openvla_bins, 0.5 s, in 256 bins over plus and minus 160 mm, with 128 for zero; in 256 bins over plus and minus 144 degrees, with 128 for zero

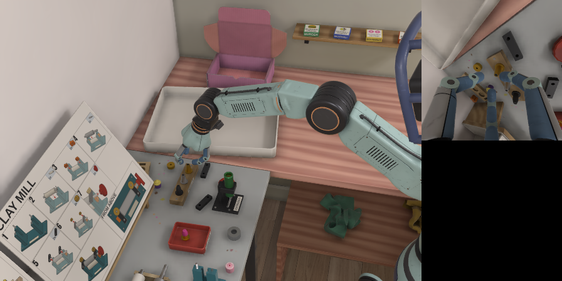R -73 53 1639, -29 61 74, 17 79 -59, 33, tips 0 -24 146, 21 12 147, -21 12 147. Base. Camera 1196, -7 -75 -66

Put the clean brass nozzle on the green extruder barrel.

130 144 142 128 128 128 59 128 128 128 128 128 128 128 128 128 128 128 128
